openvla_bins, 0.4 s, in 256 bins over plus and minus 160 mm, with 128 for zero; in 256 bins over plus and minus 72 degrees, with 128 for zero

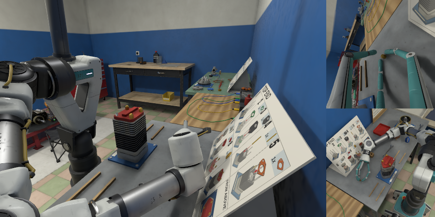R 95 121 715, 13 7 99, -4 100 -6, 29, tips 0 -21 199, 19 10 199, -19 10 199. Camera 392, -2 -93 -36

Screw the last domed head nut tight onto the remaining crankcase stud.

128 124 129 94 126 132 47 128 128 128 128 128 128 129 127 128
